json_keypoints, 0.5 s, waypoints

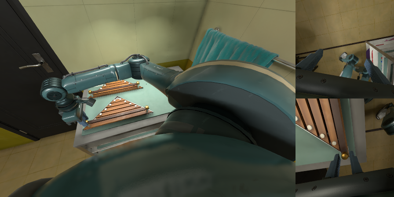R 463 -54 74, 0 0 -100, -86 51 0, 25. L 302 435 237, 1 0 -100, 52 -85 0, 110. Base. Head -51 48. Camera 79 -61 503, 42 -52 -75, -78 -63 0
{"right": {"points": [462.9, -54.2, 194.2, 482.3, -65.7, 74.2, 443.9, -42.7, 74.2]}, "left": {"points": [300.8, 435.0, 357.5, 335.8, 379.8, 237.6, 268.2, 490.8, 237.3]}, "base": [0.0, 0.0, 0.000], "head": [-0.891, 0.842]}

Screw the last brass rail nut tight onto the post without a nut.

{"right": {"points": [462.7, -54.0, 194.2, 482.6, -43.6, 74.2, 442.8, -64.2, 74.2]}, "base": [0.2, 0.1, 0.000]}
